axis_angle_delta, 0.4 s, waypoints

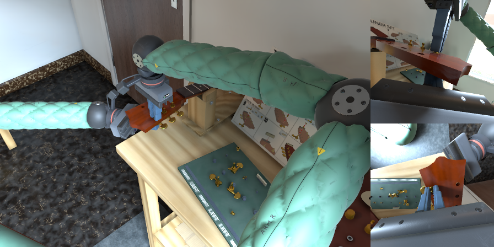R 676 117 1024, 0 0 -100, 36 93 0, 9. L 676 127 973, 6 -98 16, -100 -7 0, 0. Base. Camera 73 -295 1719, 62 33 -71, 46 -89 -1

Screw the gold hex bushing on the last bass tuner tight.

right position: -0.1 0.0 0.0; rotation: 0.00 0.00 -1.00 51.4; gripper: 0.0
left position: 0.0 -0.1 0.3; rotation: -0.98 -0.15 -0.14 1.1
base: 0.0 0.0 0.0
